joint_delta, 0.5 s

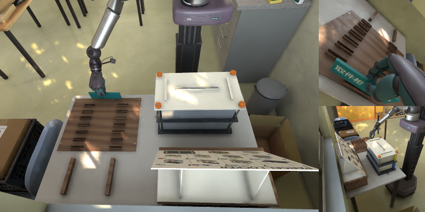R joints 97 99 44 54 -12 34 -92, 307 -525 75, 1 0 -100, 100 0 1, 4, tips 16 38 122, 23 57 124, 6 57 124, -10 40 59, -21 40 54. Torso joints 922. Base. Camera 999 -123 917, -57 -6 -82, -3 100 -6

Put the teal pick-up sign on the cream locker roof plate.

R540301496709521472591496t500507498i500496499m499495499r500501497l500501497 B500500500
